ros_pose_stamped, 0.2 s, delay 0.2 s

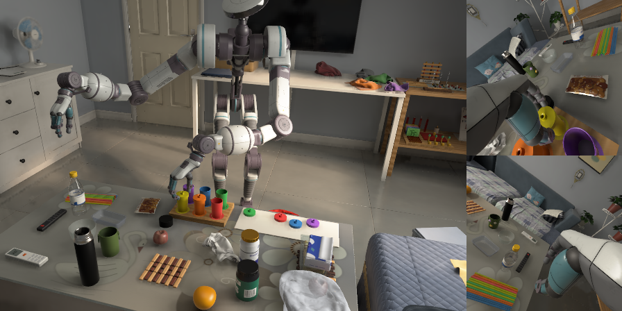R 520 -852 354, 7 -1 -100, 96 -25 7, 27, tips 21 25 153, 22 90 154, 9 54 93. L 685 -299 119, 0 -1 -100, -66 75 -1, 52, tips 21 -17 153, 30 -90 154, 6 -89 154. Camera 2145 -167 967, -91 7 -41, 6 100 3
right_pose: {position: {x: 0.5201, y: -0.8519, z: 0.3540}, orientation: {x: 0.791, y: 0.611, z: 0.025, w: 0.027}}
right_gripper: {position: 0.0266}
right_thumb: {thumb_x: 0.0213, thumb_y: 0.0254, thumb_z: 0.1533}
right_index: {index_x: 0.0220, index_y: 0.0904, index_z: 0.1545}
right_middle: {middle_x: 0.0087, middle_y: 0.0543, middle_z: 0.0928}
left_pose: {position: {x: 0.6850, y: -0.2990, z: 0.1186}, orientation: {x: -0.353, y: 0.936, z: -0.003, w: 0.000}}
left_gripper: {position: 0.0521}
left_thumb: {thumb_x: 0.0208, thumb_y: -0.0170, thumb_z: 0.1531}
left_index: {index_x: 0.0299, index_y: -0.0895, index_z: 0.1543}
left_middle: {middle_x: 0.0057, middle_y: -0.0895, middle_z: 0.1542}

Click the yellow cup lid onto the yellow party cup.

right_pose: {position: {x: 0.5200, y: -0.8520, z: 0.3540}, orientation: {x: 0.791, y: 0.611, z: 0.025, w: 0.027}}
right_thumb: {thumb_x: 0.0215, thumb_y: 0.0257, thumb_z: 0.1530}
right_index: {index_x: 0.0218, index_y: 0.0900, index_z: 0.1544}
right_middle: {middle_x: 0.0086, middle_y: 0.0536, middle_z: 0.0924}
left_pose: {position: {x: 0.6850, y: -0.2989, z: 0.1186}, orientation: {x: -0.352, y: 0.936, z: -0.004, w: 0.000}}
left_gripper: {position: 0.0642}
left_thumb: {thumb_x: 0.0207, thumb_y: -0.0110, thumb_z: 0.1532}
left_index: {index_x: 0.0302, index_y: -0.0981, index_z: 0.1545}
left_middle: {middle_x: 0.0054, middle_y: -0.0980, middle_z: 0.1544}
